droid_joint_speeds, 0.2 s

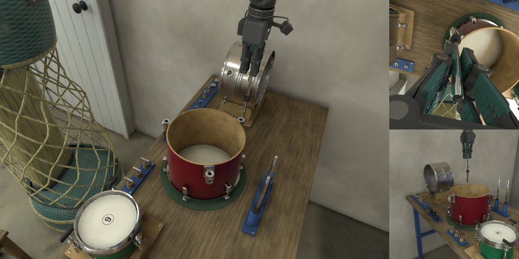R joints 114 16 46 70 -53 -68 52, 923 -98 1156, 0 0 -100, -27 -96 0, 8. Torso joints 821. Base. Camera 893 -782 1556, -13 70 -70, 98 20 2

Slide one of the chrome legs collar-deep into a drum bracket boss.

[-0.03, 0.01, -0.03, 0.07, 0.00, 0.08, 0.03, 1.00, 0.000, 0.000, 0.000, 0.00]
